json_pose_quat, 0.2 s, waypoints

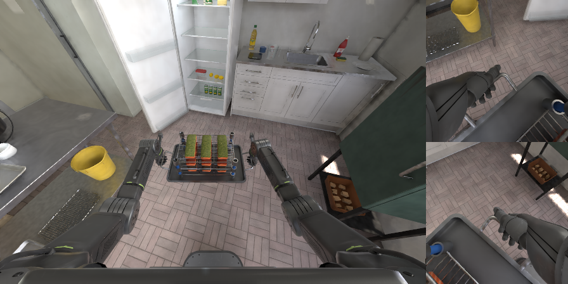R 609 -176 77, 23 63 -74, 17 -78 -61, 0, tips 53 81 67, 19 67 86, 4 60 87, -11 57 83, -26 55 73. L 611 246 75, 22 -63 -74, -18 -77 61, 0, tips 54 -81 67, 19 -67 86, 4 -59 86, -11 -57 83, -26 -56 74. Base. Head 0 49. Camera 143 2 755, 65 0 -76, 0 -100 0
{"right": {"position": [0.609, -0.176, 0.077], "rotation": [0.332, -0.932, -0.043, -0.137], "gripper": 0.000, "thumb": [0.053, 0.081, 0.067], "index": [0.019, 0.067, 0.086], "middle": [0.004, 0.060, 0.087], "ring": [-0.011, 0.057, 0.083], "little": [-0.026, 0.055, 0.073]}, "left": {"position": [0.611, 0.246, 0.075], "rotation": [0.334, 0.932, -0.048, 0.134], "gripper": 0.000, "thumb": [0.054, -0.081, 0.067], "index": [0.019, -0.067, 0.086], "middle": [0.004, -0.059, 0.086], "ring": [-0.011, -0.057, 0.083], "little": [-0.026, -0.056, 0.074]}, "base": [0.000, 0.000, 0.000], "head": [0.000, 0.849]}

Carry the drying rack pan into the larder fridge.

{"right": {"position": [0.606, -0.178, 0.082], "rotation": [0.323, -0.935, -0.043, -0.137], "thumb": [0.052, 0.081, 0.066], "index": [0.020, 0.062, 0.084], "little": [-0.026, 0.054, 0.073]}, "left": {"position": [0.608, 0.248, 0.081], "rotation": [0.324, 0.935, -0.048, 0.133], "thumb": [0.053, -0.081, 0.067], "index": [0.020, -0.064, 0.084], "middle": [0.004, -0.059, 0.087], "little": [-0.026, -0.054, 0.073]}, "base": [0.023, 0.007, -0.004]}
